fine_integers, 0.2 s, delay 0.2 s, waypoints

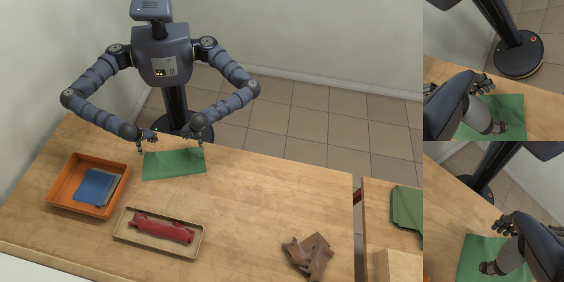R 482 -128 108, 21 -4 -98, -89 42 -20, 70, tips 15 4 124, 21 89 126, 4 89 125, -13 90 122, -28 91 108. L 474 118 105, 23 8 -97, 84 48 24, 70, tips 15 -4 124, 21 -89 125, 4 -89 125, -12 -90 121, -27 -91 108. Base. Camera 1190 128 1219, -53 5 -85, 11 99 -1
48161,-12786,10797,-16009,25103,-2122,6966,1500,437,12443,2086,8892,12555,394,8913,12520,-1264,8961,12156,-2761,9136,10848,47420,11848,10537,14999,25645,2831,7000,1498,-419,12441,2089,-8915,12543,396,-8922,12507,-1249,-8983,12147,-2733,-9130,10833,0,0,0

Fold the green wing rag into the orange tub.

49424,-12960,10754,-14784,26119,-1963,6963,1511,468,12443,2082,8913,12554,399,8893,12519,-1259,8893,12153,-2753,9165,10858,47861,11437,10344,12552,27229,3160,7035,1514,-396,12424,2085,-8936,12541,400,-8943,12508,-1242,-8911,12175,-2730,-9144,10827,0,0,-2
